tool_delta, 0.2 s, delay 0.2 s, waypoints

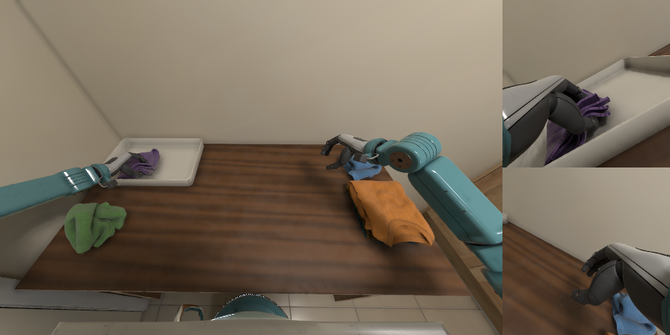R 254 400 388, -34 93 16, 0 -17 99, 41, tips 15 19 124, 21 75 125, 4 75 125. L -443 520 453, 31 88 36, 0 38 -93, 22, tips 15 -29 124, 21 -65 125, 4 -65 125. Base. Head 0 49. Camera 1352, 0 75 66, 100 0 0

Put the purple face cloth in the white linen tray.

R500500501500500500499t500500500i500500500m500499500 L500504499486500495516t500509500i500491500m500491500 B500500500 E501500
